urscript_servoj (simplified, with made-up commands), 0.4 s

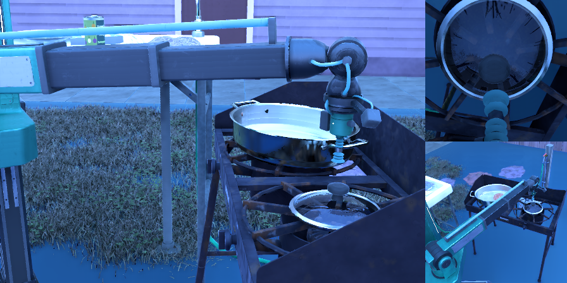R joints -46 94 211 220 0 -94 46, 687 648 841, 0 0 -100, 0 -100 0, 40. Torso joints 463. Camera 1343 -10 1159, -82 48 -30, 50 86 1
servoj([-0.7942, 1.6485, 0.211, 0.220, -0.0003, -1.6488, 0.7949])
rq_move(0)
set_torso([0.463])

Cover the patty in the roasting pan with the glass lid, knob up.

servoj([-0.7924, 1.6341, 0.212, 0.221, -0.0004, -1.6346, 0.7930])
rq_move(255)
